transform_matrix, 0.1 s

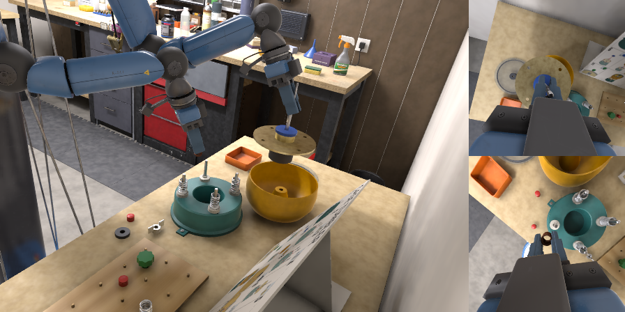R 440 220 154, 22 26 -94, 77 -64 0, 21. L 628 357 278, 49 3 -87, 7 -100 0, 10. Camera 904 -464 572, -40 79 -47, 85 51 12
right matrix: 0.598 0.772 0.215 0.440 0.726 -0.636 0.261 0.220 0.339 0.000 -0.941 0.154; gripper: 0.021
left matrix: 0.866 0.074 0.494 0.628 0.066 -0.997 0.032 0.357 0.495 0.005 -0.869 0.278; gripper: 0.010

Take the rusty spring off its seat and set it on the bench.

right matrix: 0.559 0.804 0.201 0.406 0.757 -0.594 0.272 0.220 0.338 0.000 -0.941 0.109; gripper: 0.000
left matrix: 0.865 0.074 0.496 0.627 0.066 -0.997 0.033 0.356 0.498 0.004 -0.867 0.282; gripper: 0.000
